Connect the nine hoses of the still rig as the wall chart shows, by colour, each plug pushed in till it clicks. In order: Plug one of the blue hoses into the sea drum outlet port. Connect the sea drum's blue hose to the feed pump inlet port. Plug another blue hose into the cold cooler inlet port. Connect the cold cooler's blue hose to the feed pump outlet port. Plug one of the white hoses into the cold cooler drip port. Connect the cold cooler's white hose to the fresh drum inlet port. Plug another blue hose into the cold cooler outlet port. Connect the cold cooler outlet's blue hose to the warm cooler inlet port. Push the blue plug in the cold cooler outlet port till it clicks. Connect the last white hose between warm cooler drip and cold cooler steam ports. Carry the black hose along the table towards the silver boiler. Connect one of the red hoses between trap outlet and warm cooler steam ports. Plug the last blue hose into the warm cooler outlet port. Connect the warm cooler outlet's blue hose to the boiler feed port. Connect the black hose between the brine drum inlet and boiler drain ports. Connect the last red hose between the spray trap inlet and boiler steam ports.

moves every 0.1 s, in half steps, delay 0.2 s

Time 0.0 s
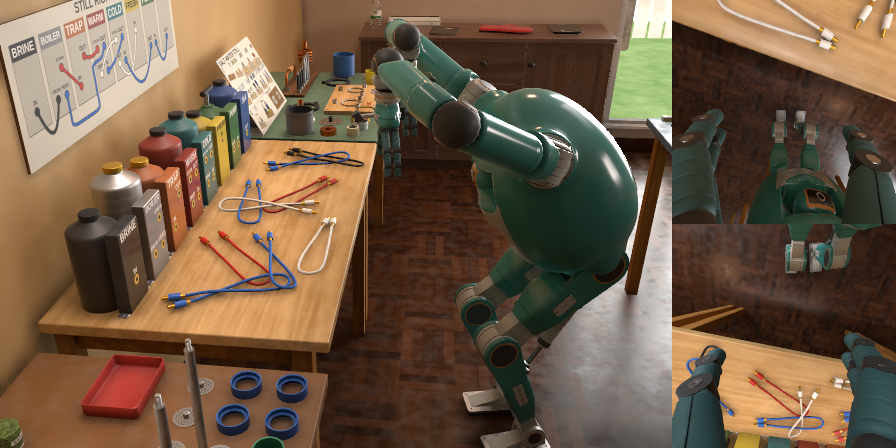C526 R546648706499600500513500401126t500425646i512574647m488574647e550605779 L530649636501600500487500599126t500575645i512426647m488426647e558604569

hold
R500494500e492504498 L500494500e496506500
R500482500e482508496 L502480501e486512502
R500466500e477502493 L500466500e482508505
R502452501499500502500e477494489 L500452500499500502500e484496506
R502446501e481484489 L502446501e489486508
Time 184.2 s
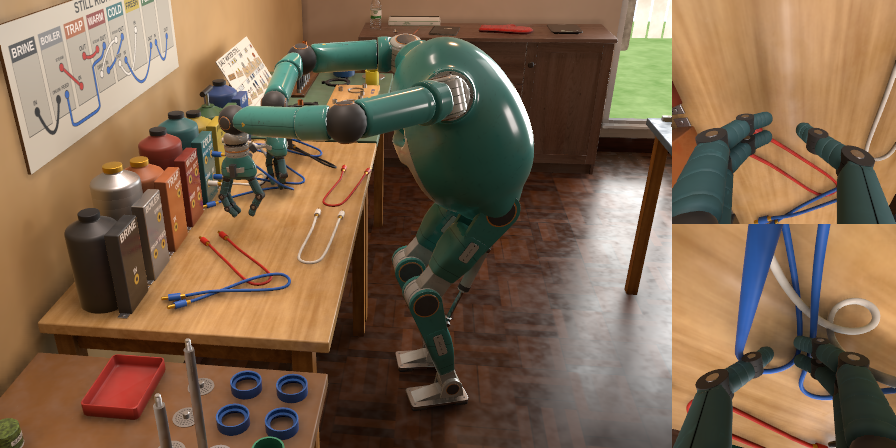C526 R456693710498600503461497592022t500480645i512519647m488519646e473621780 L440684644504600494596495474026t500522645i512479646m488479646e505617616

R494502508
R488502514
R488502516
R489502513
R491502509
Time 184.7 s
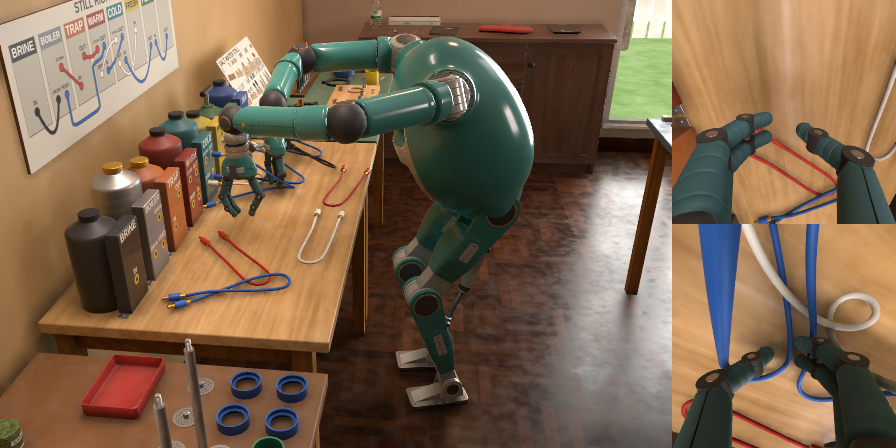C526 R454693712498600503461497592022t500480645i512519647m488519646e473621782 L440684644504600494596495474026t500522645i512479646m488479646e505617616

hold
hold
Ri500502501
hold
hold
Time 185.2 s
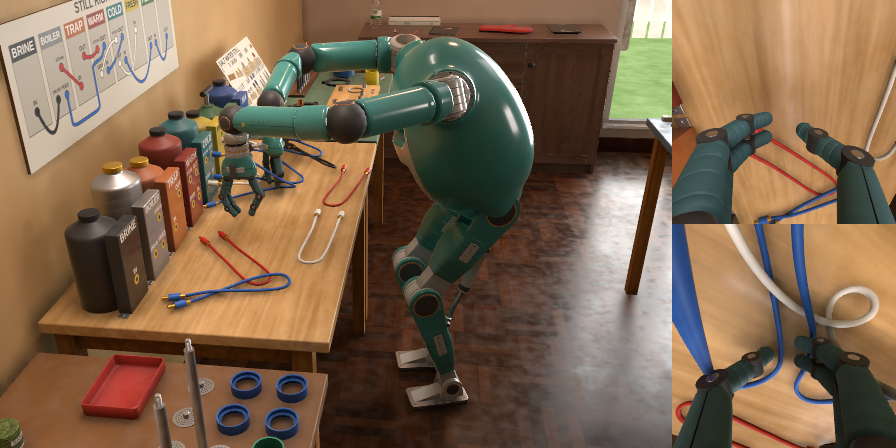C526 R453693714498600503461497592022t500480645i512519647m488519646e473621783 L440684644504600494596495474026t500522645i512479646m488479646e505617616

R500508500
R500514500i500502500
R500518500
R500516500
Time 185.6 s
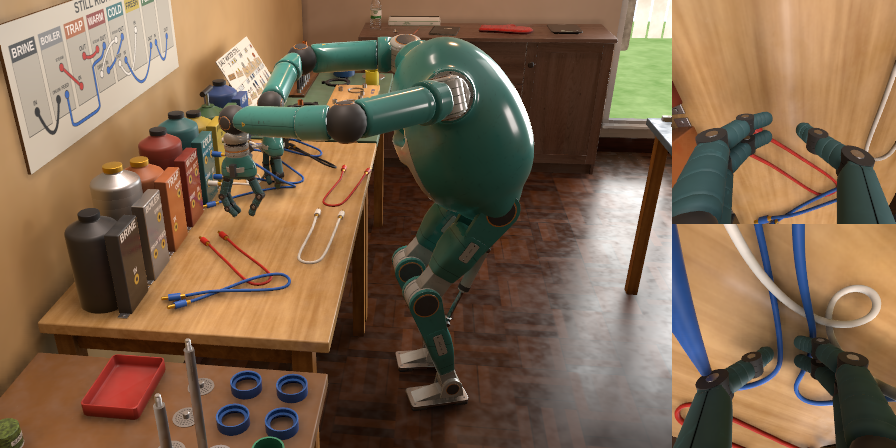C526 R453694713498600503461497592022t500480645i512519647m488519646e473622782 L440684644504600494596495474026t500522645i512479646m488479646e505617616

R502512501
hold
hold
Ri500503501
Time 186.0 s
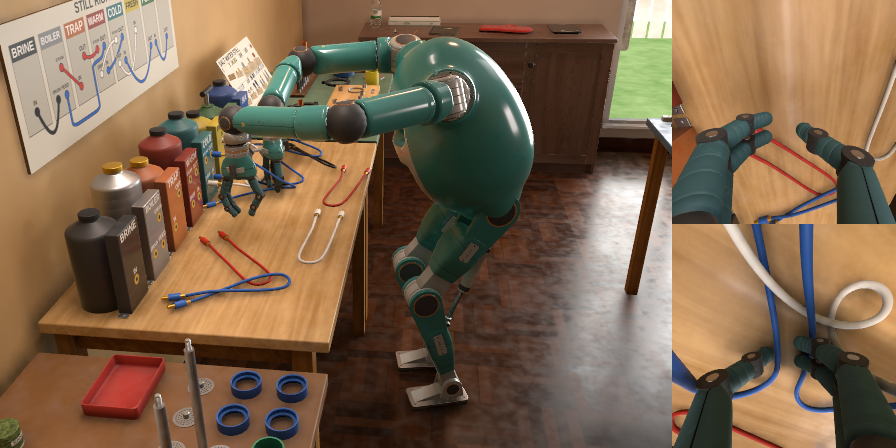C526 R453696713498600503461496592021t500480645i512518646m488519646e473623782 L440684644504600494596495474026t500522645i512479646m488479646e505617616

hold
Ri500504501
hold
R502504496
R503506495
R504508497
R502508501
R500500500t500499501
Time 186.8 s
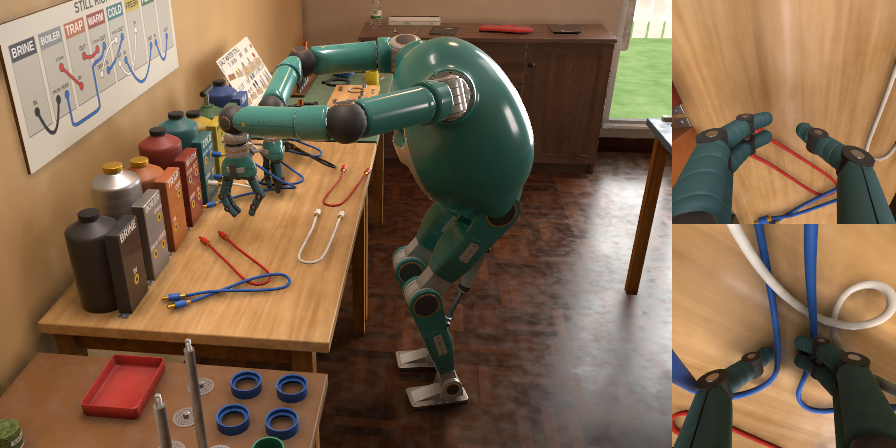C526 R453697713498600503461496592022t500481645i512520647m488519646e473623781 L440684644504600494596495474026t500522645i512479646m488479646e505617617

hold
Ri500502501
hold
Ri500501500
Ri500501500
R502502501t500505500i500495500m500496500
Rt500504498i500497499m500498499
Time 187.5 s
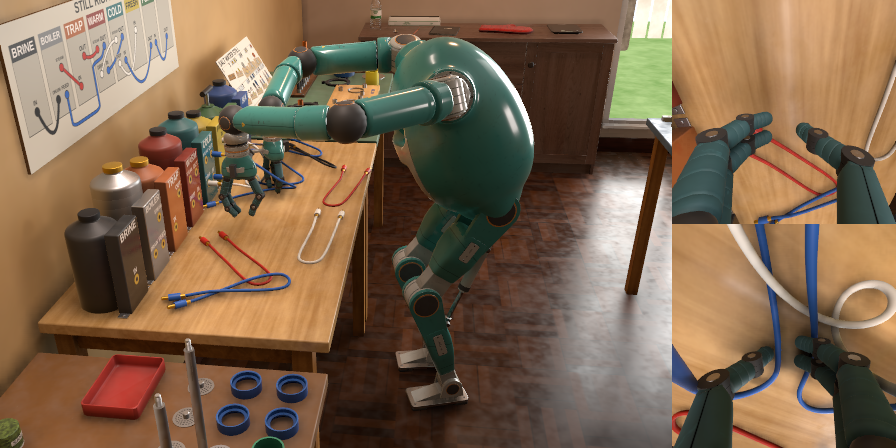C526 R453697713498600503461496592022t500480646i512520647m488519646e473623781 L440684644504600494596495474026t500522645i512479646m488479646e505617616

R502504501t500509497i500494498m500494498
R501506498t500513495i500490497m500489497
Rt500498501i500502501m500501501
R501504498t500498501i500502501m500501501
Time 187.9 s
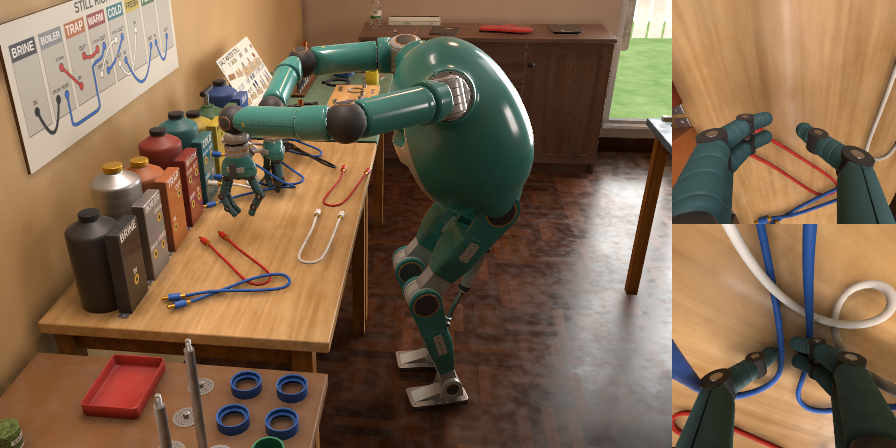C526 R453697713498600503461496592007t500488643i512513644m488513645e473624781 L440684644504600494596495474026t500522645i512479646m488479646e505617616

R503504499t500502500i500499501m500498500
Rt500505499i500497500m500496499
Rt500507498i500495499m500494498
R500504500t500502500i500499500m500498500
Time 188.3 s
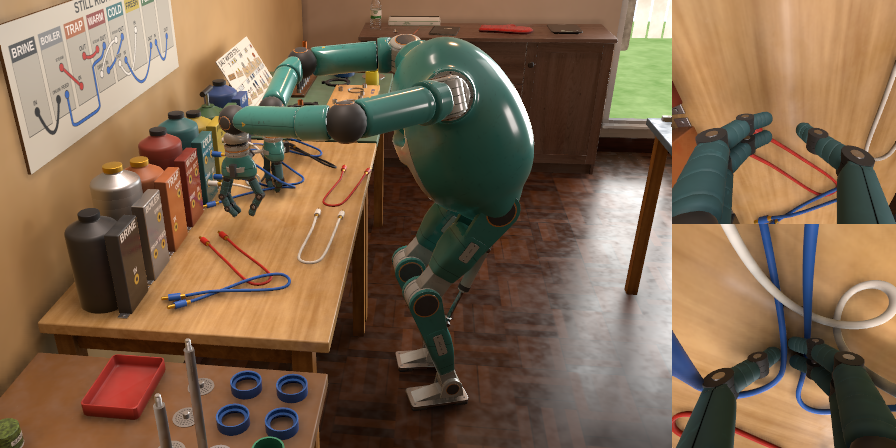C526 R453697712498600503461496592007t500488644i512512645m488512646e473624781 L440684644504600494596495474026t500522645i512479646m488479646e505617616

Rt500499501i500502501m500501501
Rt500498501
Rt500503499i500498499m500497499
R500506500t500508497i500493498m500493498
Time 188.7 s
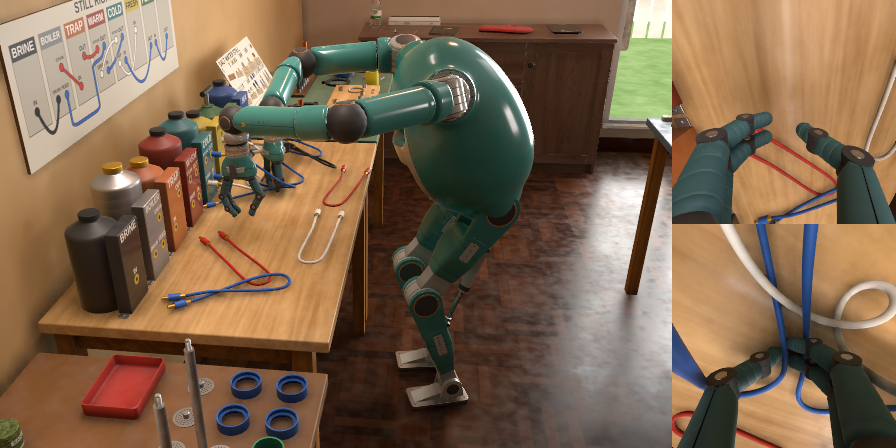C526 R453697712498600503461497592005t500489644i512512645m488512646e473624781 L440684644504600494596495474026t500522645i512479646m488479646e505617616

Rt500512495i500491497m500490496
hold
Ri500491497
hold
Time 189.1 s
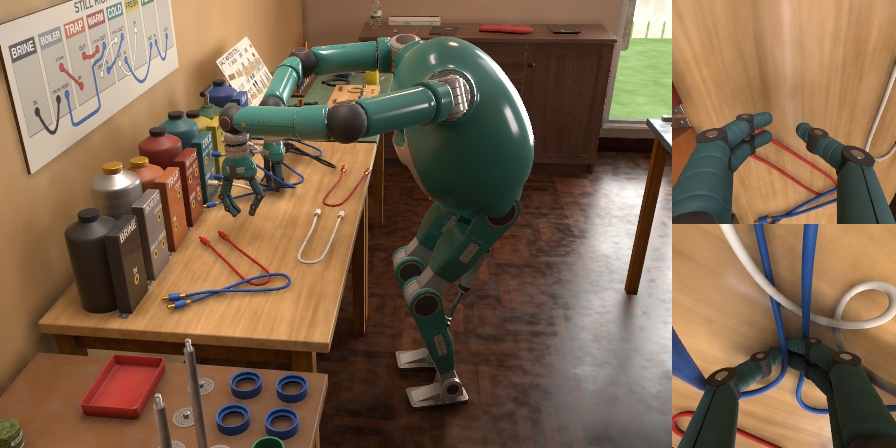C526 R453697712498600503461497592003t500490644i512511645m488511646e473624781 L440684644504600494596495474026t500522645i512479646m488479646e505617616

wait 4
R507494504
R515484505500498500500
R524478505500492500500
R530480506500484500500
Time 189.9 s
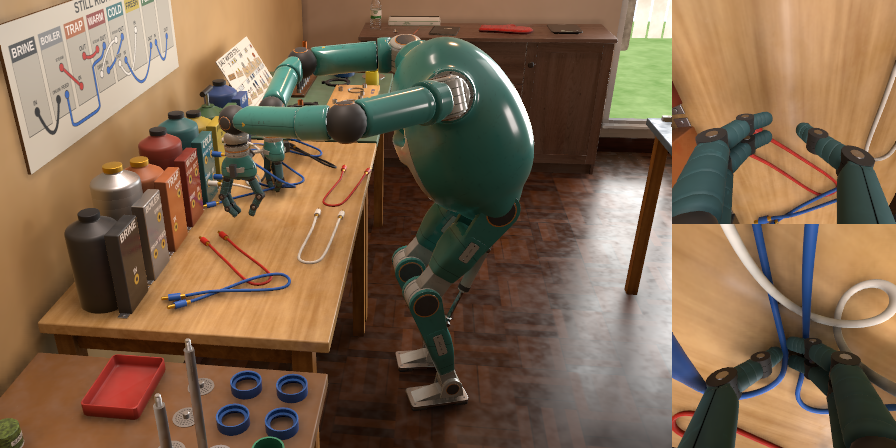C526 R454696713498600503460497592003t500490644i512510645m488511646e473623782 L440684644504600494596495474026t500522645i512479646m488479646e505617616

R522484500498474499500
R513490491498466499500
R506496487500464500500t500512495
R501498485500464500500
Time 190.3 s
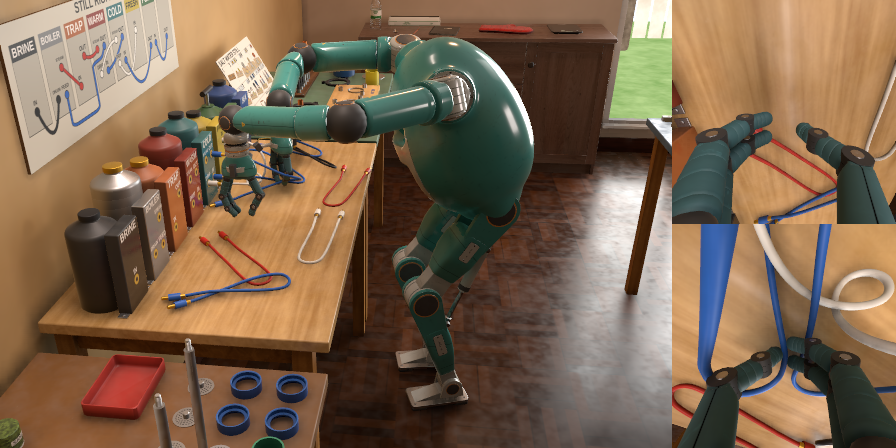C526 R459692713498600502447497585003t500490644i512511646m488510645e473621784 L440684644504600494596495474026t500522645i512479646m488479646e505617616

R495500482500464500500m500491497
R491502482500464500500i500490496e501496480
R489504481500462500500
R488504483500464500500
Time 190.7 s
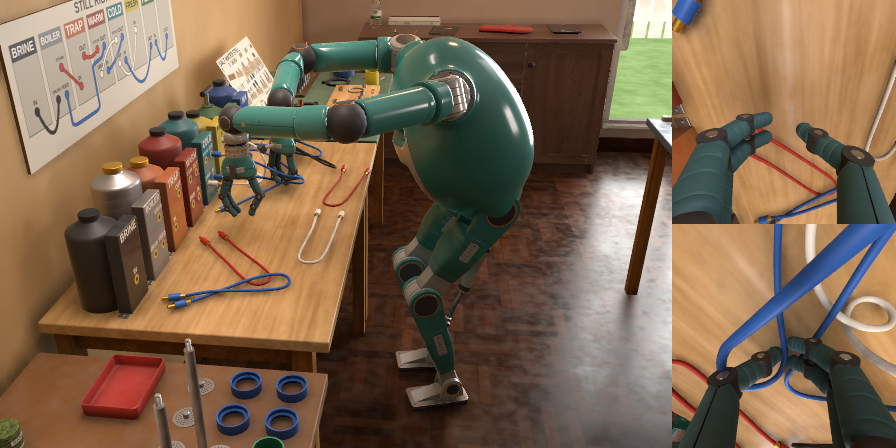C526 R459692709498600502426497567003t500491644i512511646m488510646e473621780 L440684644504600494596495474026t500522645i512479646m488479646e505617616

R492504485500470500500
R495504488497476501500m500491496
R496502494497486501500
R499502497500494500500
